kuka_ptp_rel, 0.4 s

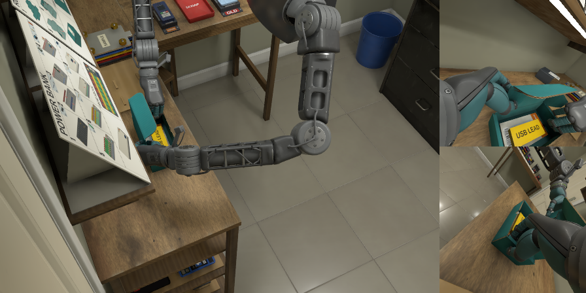R joints 82 27 -111 96 73 -27 -17, 503 34 844, 28 0 -96, 2 100 0, 4, tips 17 38 123, 24 56 124, 7 56 123, -10 43 56. L joints 27 46 -32 87 101 -49 9, 580 199 915, -17 -80 -58, -98 19 4, 5, tips 15 -39 122, 21 -59 124, 4 -60 124, -13 -59 122. Torso joints 358. Base. Camera 773 1122 2110, -26 -54 -80, -90 43 0

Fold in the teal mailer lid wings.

R: PTP_REL {A1 -0.05, A2 -0.13, A3 0.03, A4 -0.06, A5 -0.11, A6 0.01, A7 0.15}
R: GRIP(0.0)
L: PTP_REL {A1 -0.12, A2 0.90, A3 2.46, A4 -3.61, A5 4.24, A6 -5.24, A7 -6.21}
L: GRIP(10.9)
L: SET_thumb({thumb_x -0.9, thumb_y 5.1, thumb_z -0.4})
L: SET_index({index_x 0.1, index_y -4.8, index_z 0.5})
L: SET_middle({middle_x 0.0, middle_y -4.8, middle_z 0.1})
L: SET_ring({ring_x 0.0, ring_y -4.8, ring_z 0.0})
